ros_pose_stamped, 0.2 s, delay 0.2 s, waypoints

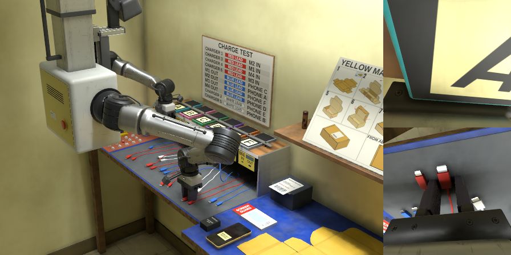R 307 -269 835, 0 0 -100, -3 100 0, 27. L 497 192 950, 0 0 -100, 1 -100 0, 15. Camera -680 -1661 1854, 54 75 -39, 81 -58 0
right_pose: {position: {x: 0.3073, y: -0.2689, z: 0.8354}, orientation: {x: 0.013, y: -1.000, z: -0.001, w: 0.002}}
right_gripper: {position: 0.0268}
left_pose: {position: {x: 0.4967, y: 0.1919, z: 0.9495}, orientation: {x: -1.000, y: -0.003, z: 0.000, w: 0.001}}
left_gripper: {position: 0.0148}

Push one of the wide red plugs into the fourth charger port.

right_pose: {position: {x: 0.3081, y: -0.2688, z: 0.8357}, orientation: {x: 0.013, y: -1.000, z: -0.001, w: 0.001}}
right_gripper: {position: 0.0000}
left_pose: {position: {x: 0.4989, y: 0.1914, z: 0.9510}, orientation: {x: -1.000, y: 0.001, z: 0.000, w: 0.000}}
left_gripper: {position: 0.0268}
